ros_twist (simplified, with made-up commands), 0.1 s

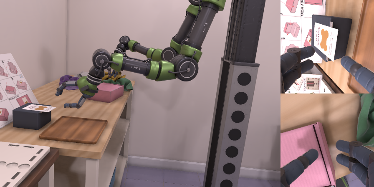R 587 -376 129, 20 -5 -98, -40 -92 -4, 26, tips 0 -22 146, 12 21 146, -12 21 146. L 669 328 127, 85 -4 -53, -53 2 -85, 39, tips 0 29 145, 12 -27 146, -12 -28 147. Base. Camera 312 1355 414, 4 -97 -22, -100 -6 8

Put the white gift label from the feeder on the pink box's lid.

right_twist: {linear: {x: 0.000, y: 0.000, z: 0.000}, angular: {x: 0.00, y: 0.00, z: 0.00}}
right_gripper: {position: 0.027}
right_thumb: {thumb_x: 0.000, thumb_y: 0.000, thumb_z: 0.000}
right_index: {index_x: 0.000, index_y: 0.000, index_z: 0.000}
right_middle: {middle_x: 0.000, middle_y: 0.000, middle_z: 0.000}
left_twist: {linear: {x: 0.035, y: -0.006, z: -0.089}, angular: {x: -0.05, y: -0.67, z: 0.00}}
left_gripper: {position: 0.038}
left_thumb: {thumb_x: 0.000, thumb_y: 0.000, thumb_z: 0.000}
left_index: {index_x: 0.000, index_y: 0.000, index_z: 0.000}
left_middle: {middle_x: 0.000, middle_y: 0.013, middle_z: -0.005}
cmd_vel: {linear: {x: 0.000, y: 0.000}, angular: {z: 0.00}}
